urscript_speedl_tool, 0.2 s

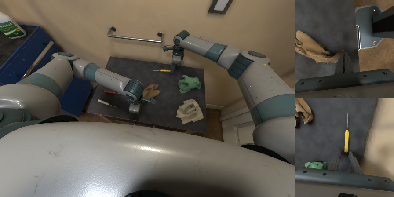R 188 675 551, 0 100 0, 16 0 99, 32. L -59 664 222, 0 100 0, -17 0 -98, 2. Base. Camera 1470, 0 91 41, 100 0 0

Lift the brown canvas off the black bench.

speedl(in_tool([0.058, -0.151, -0.074, -0.01, 0.00, -0.53]), a=5) # right
rq_move(186) # right
speedl(in_tool([0.000, 0.000, 0.000, 0.00, 0.00, 0.00]), a=5) # left
rq_move(248) # left
set_base([0.000, 0.000, 0.00])
